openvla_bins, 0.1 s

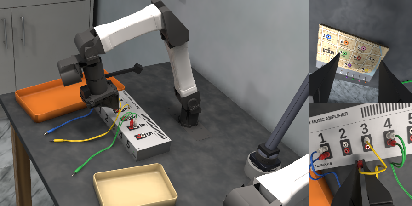R -120 7 1366, 9 74 67, 52 54 -66, 10. L 153 361 879, -16 80 58, 58 55 -60, 75. Camera 1680, 13 -82 -56

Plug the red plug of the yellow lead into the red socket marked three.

128 128 128 128 129 129 8 128 128 128 128 128 128 255
